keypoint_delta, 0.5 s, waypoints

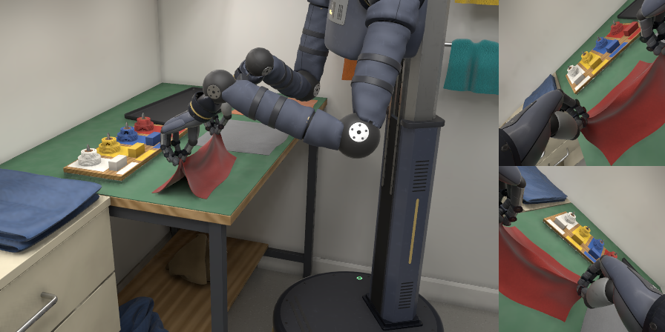R -86 508 1487, -4 100 1, -97 -4 22, 0, tips 14 46 121, 16 59 124, 4 59 124, -12 55 122, -27 57 109. L -157 509 1289, -4 100 1, 89 4 -45, 0, tips 16 -49 121, 23 -58 126, 3 -54 124, -12 -50 122, -27 -53 109. Base. Camera 596, 0 38 93, 100 0 0

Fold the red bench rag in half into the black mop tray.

R501451506488501504488499504t506531481i503479491m501489495r500500500l500500500 L501452506487499506487497506t505469480i496526488m501510495r500500500l500500500 B500500500
